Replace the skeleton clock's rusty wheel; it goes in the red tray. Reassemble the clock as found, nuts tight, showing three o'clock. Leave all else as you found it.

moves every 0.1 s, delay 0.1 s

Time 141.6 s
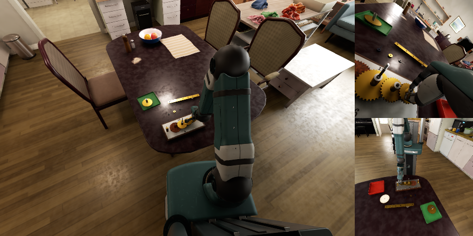C556 R528695381500600503493497600004t515533625i515560626m506543574e535557333

Rt501509497i502491497m500500498
Rt502515494i503486494m500500497
Rt502516494i503485494m500500497
R500495500t502517494i502484494m500500497
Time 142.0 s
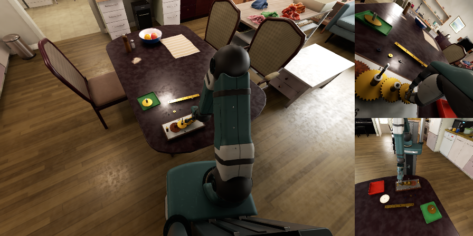C556 R528695380500600503493497600002t515534624i517558625m506543572e535557333

R500487500t502516495m500500497
R500480499m500500497
R500476500m500500497
R500473500
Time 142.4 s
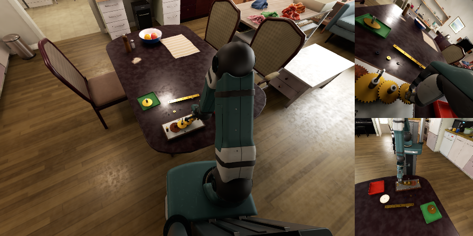C556 R528689380500600503493497600002t515534624i516558625m506544569e535553330

R500472500m500500497
R503471502500501500500
R507470505500502500500m500500497
R517476511500504500500
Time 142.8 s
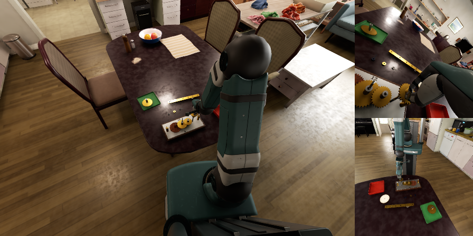C556 R529677381500600503494497600002t515534624i516558625m506544566e536545320

R530489519500507500500
R538506524499509500500m500501498
R539521525500509500500
R536530522500508500500
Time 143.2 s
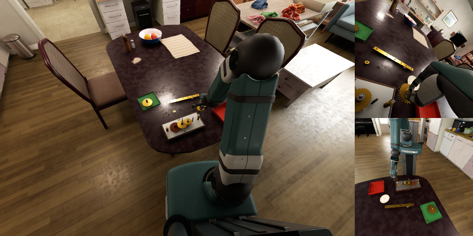C556 R541675389500600502504498600003t515534624i516558625m506544563e541543318

R530534518500506500500
R524535514501505500500
R517533509501503500500
R511529505500502500500
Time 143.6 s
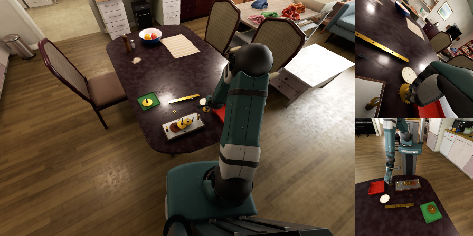C556 R553690396500600502513498599003t515534624i516558625m507545562e548555331

R506523502
R503515501
hold
R501501499501500500500
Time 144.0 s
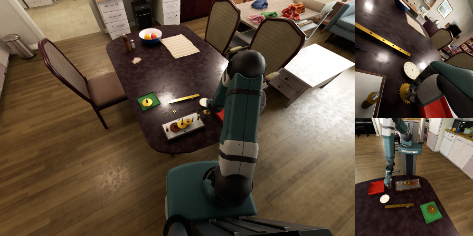C556 R555699397500600502515498599003t515534624i516558625m507545562e550563337

hold
R500499500
hold
hold
R500499500
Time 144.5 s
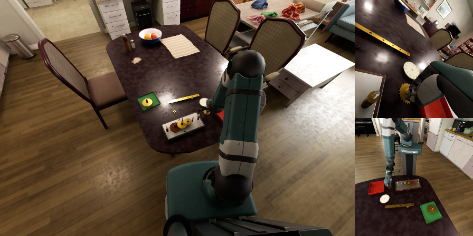C556 R555698397500600503515497599003t515534624i516558625m507545562e550564338

hold
R500499500
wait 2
R500502500
R500505500
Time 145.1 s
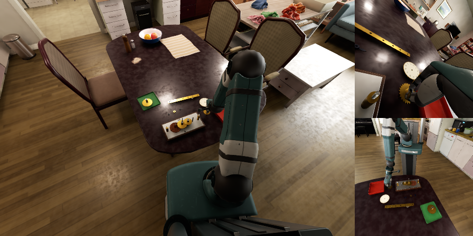C556 R555698397500600503515497599003t515534624i516558625m507545562e550563337

R500507500
R500507500
R500506500
R500504500
